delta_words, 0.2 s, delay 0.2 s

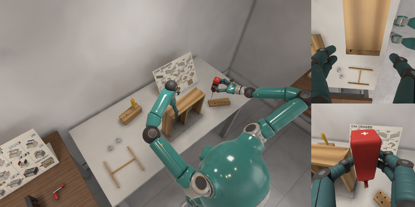R 416 1070 963, -76 30 58, 60 -2 80, 35, tips 0 -23 143, 12 29 147, -12 29 147. L 74 1078 751, 0 100 0, 65 0 -76, 110, tips 0 64 145, 12 -63 147, -12 -63 147. Base. Camera 1403, -1 80 60, 100 2 0

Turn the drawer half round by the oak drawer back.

R up 1 close 15t500540475i500462484m500462484 L right 0 close 1t500501500i500500501m500500500 B509467501
